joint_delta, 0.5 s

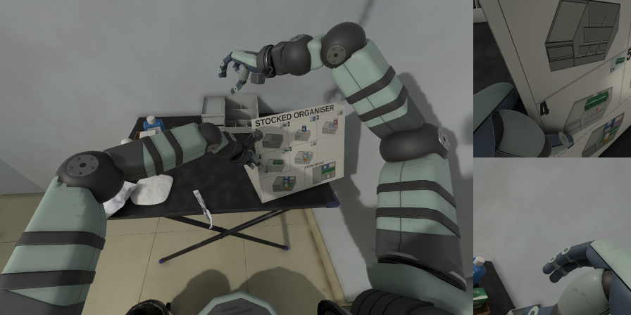R joints 105 40 116 85 58 3 -67, 616 -96 1115, 34 43 -83, 77 38 51, 40, tips 13 13 105, 20 66 105, 5 65 105, -8 34 55. L joints 103 0 77 73 42 -12 11, 501 -190 854, -43 -65 -63, -87 11 48, 2, tips 13 -30 105, 19 -45 106, 7 -43 105, -8 -36 47. Torso joints 594. Base. Head -12 46. Camera 134 -18 1328, 67 -14 -73, -20 -98 0

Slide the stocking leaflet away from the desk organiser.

R500500500500500500500501i500500500m500500500r500500500 L500500500499500499500521t500510499i500487500m500487500r500501505 B500500500 E501500
